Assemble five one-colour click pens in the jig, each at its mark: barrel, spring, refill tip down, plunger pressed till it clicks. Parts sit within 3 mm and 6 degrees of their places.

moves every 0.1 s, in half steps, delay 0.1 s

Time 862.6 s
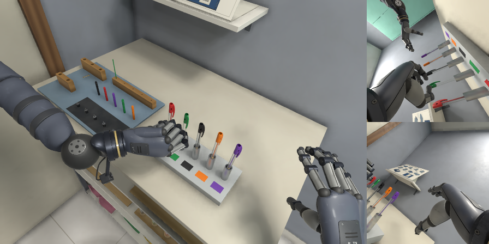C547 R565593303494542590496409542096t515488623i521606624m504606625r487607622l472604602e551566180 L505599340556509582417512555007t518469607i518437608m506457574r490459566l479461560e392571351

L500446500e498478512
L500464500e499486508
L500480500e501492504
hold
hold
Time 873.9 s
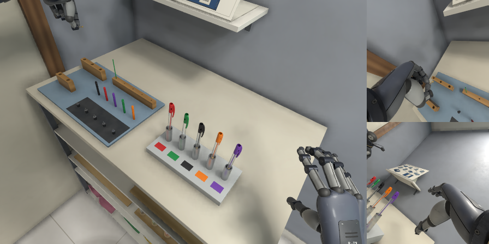C547 R565593303494542590496409542096t515488623i521606624m504606625r487607622l472604602e551566180 L422583423512599504526501403000t518463605i519448607m506457568r490458561l478460555e361557349

L529498478500540498500
L527498478500538498500
L527498478500538500500
L527500478500538500500
L527500478500538498500
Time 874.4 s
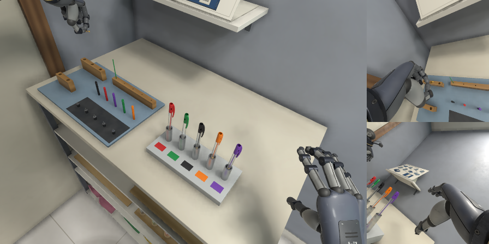C547 R565593303494542590496409542096t515488623i521606624m504606625r487607622l472604602e551566180 L431583416512599499487500401000t518463605i519448607m506457568r490458561l478460555e357555347

L527498478500538498500e490488497
L529498478500538500500
L529498478500538500500
L529500478500540500500
L527500478500540500500
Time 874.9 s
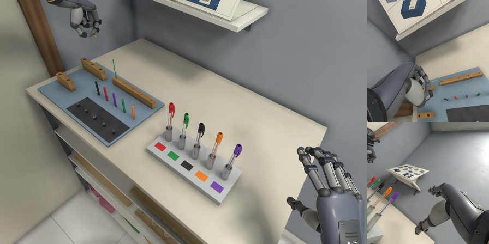C547 R565593303494542590496409542096t515488623i521606624m504606625r487607622l472604602e551566181 L438583410511599495456500410000t518463605i519448607m506457568r490458561l478460555e356554347

L527500476500538498500
L529498476500538498500
L529498478500538500500
L529498478500538500500
L527498478500538500500
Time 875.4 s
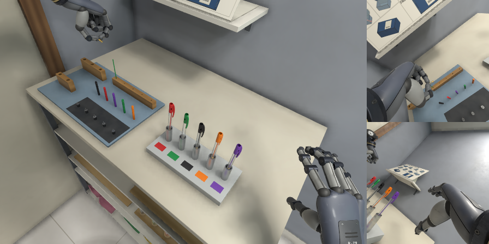C547 R565593303494542590496409542096t515488623i521606624m504606625r487607622l472604602e551566181 L445582404509599491427501432000t518463605i519448607m506457568r490458561l478460555e358554348

L529498478500538500500
L529500478500538500500
L529500476500540500500
L527498476500540498500
L529498478500538500500
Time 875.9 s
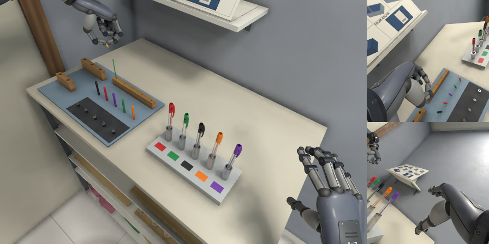C547 R565593303494542590496409542096t515488623i521606624m504606625r487607622l472604602e551566181 L453582397505599489406501466000t518463605i519448607m506457568r490458561l478460555e366557351

L527500478500538500500
L529498476500538500500
L529498476500538500500t501499500
L529498478500538500500
L529500478500538500500
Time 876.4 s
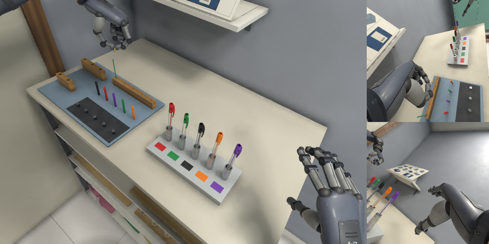C547 R565593303494542590496409542096t515488623i521606624m504606625r487607622l472604602e551566181 L460582391501599488400501497000t518463605i519448607m506457568r490458561l478460555e374558354

L529500476500538500500
L529498476500538500500t500498500
L529498476500538500500
L529498478500538500500
L529498478500538500500i500502499
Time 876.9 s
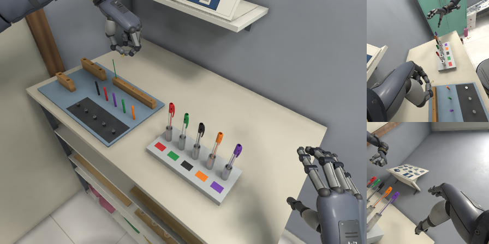C547 R565593303494542590496409542096t515488623i521606624m504606625r487607622l472604602e551566181 L468582385497599489405501532000t518462606i519448607m506457568r490458561l478460555e386559357

L529498476500538500500
L528500474500538500500
L528500474504532497500
L525498476509524493500
L519498479512514486500
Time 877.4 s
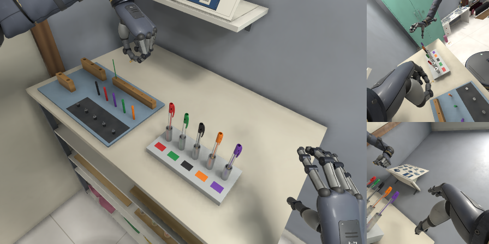C547 R565594303494542590496409542096t515488623i521606624m504606625r487607622l472604602e551566181 L476581378496600493422501563000t518462606i519448607m506457568r490458561l478460555e399558358

L515498482515506482500
L513500482517504481500
L515500482517504481500
L517500481515504482500
L517500481515504482500
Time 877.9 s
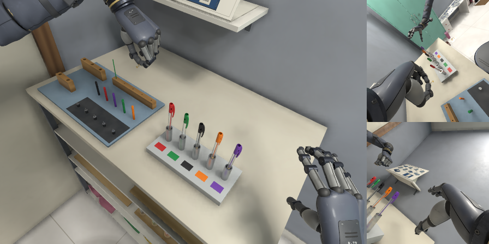C547 R565593303494542590496409542096t515488623i521606624m504606625r487607622l472604602e551566181 L481581373513599508426504567000t518462606i519448607m506457568r490458561l478460555e394562356

L515500480515504480500
L515498480515504480500
L515500482517504481500
L517502481517502481500
L517502481515502482500
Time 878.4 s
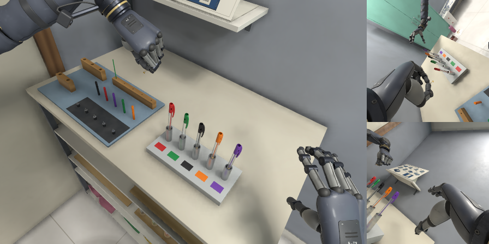C547 R565593303494542590496409542096t515488623i521606624m504606625r487607622l472604602e551566181 L486581369529594521429506570000t518462606i519448607m506457568r490458561l478460555e390566354

L517500481515504482500
L517500481517504481500
L515502482516504484500e484512490
L508500489508504489500
L503500495503502495500
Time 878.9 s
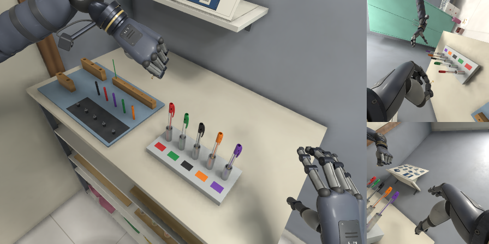C547 R565593303494542590496409542096t515488623i521606624m504606625r487607622l472604602e551566181 L491581365544584532433507573000t518462606i519448607m506457568r490458561l478460555e385571350

hold
Lt500498498i500501500
hold
L507500493507502493500
L514502486514502486500
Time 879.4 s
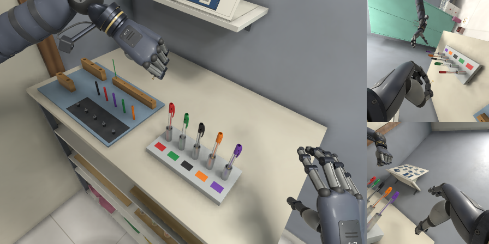C547 R565593303494542590496409542096t515488623i521606624m504606625r487607622l472604602e551566180 L491581365545583533433507574000t518462606i519448608m506457568r490458561l478460555e385571350

L515502480515504482500
L515502480515504482500
L517502481515504482500
L519502481517504481500
L517502481517504481500
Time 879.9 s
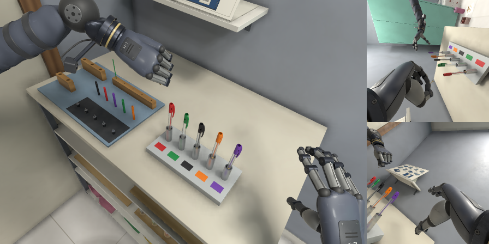C547 R565593303494542590496409542096t515488623i521606624m504606625r487607622l472604602e551566180 L496581360559569542437507577000t518462605i519448608m506457568r490458561l478460555e383576346

L517502481517504481500
L518502483517504481500
L517502481515504482500
L517504481515504482500
L518504483517504481500
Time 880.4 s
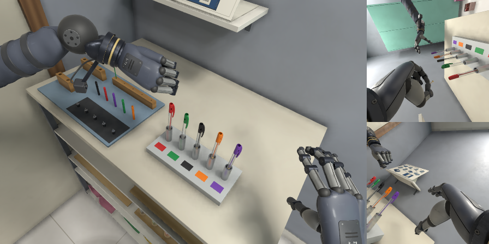C547 R565593303494542590496409542096t515488623i521606624m504606625r487607622l472604602e551566180 L502581355571550549441506580000t518462605i519448608m506457568r490458561l478460555e381581341

L520502483517504479500
L519502481517504479500
L516504484517504481500t499499500i500502499
L514506486517504481500
L512506488515504482500
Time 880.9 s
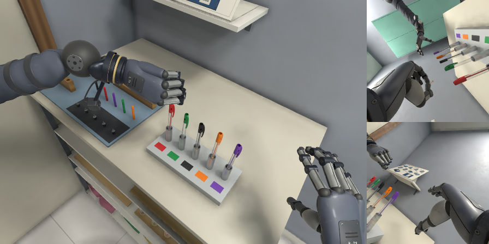C547 R565593303494542590496409542096t515488623i521606624m504606625r487607622l472604602e551566180 L507581351580528553444503583000t518462605i519448608m506457568r490458561l478460555e381586336

L511510490515504482500
L512520488512504486500
L518534485509502491500e508514487
L514540488
L505536495
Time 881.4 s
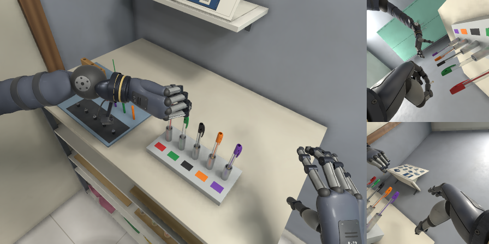C547 R565593303494542590496409542096t515488623i521606624m504606625r487607622l472604602e551566180 L511586348584512553447501585000t517462606i519448608m506457568r490458561l478460555e380588333

L500520500
L498508500i500503498
hold
hold
L504506499498500500500
